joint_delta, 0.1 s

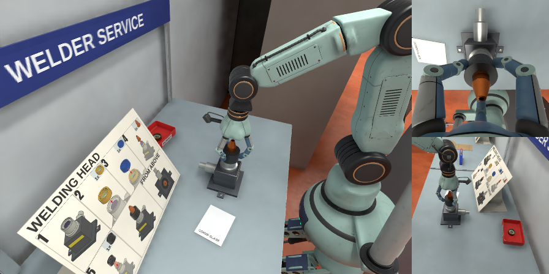R joints -11 -3 118 -3 55 133, 345 64 142, 0 -1 -100, -51 -86 0, 51, tips 0 -33 146, 31 15 146, -27 19 146. Torso joints 198. Base. Camera 281 631 667, 20 -75 -64, -95 -30 6

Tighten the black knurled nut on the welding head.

R505499501506498621485t500522492i469488486m526481486 B500500500
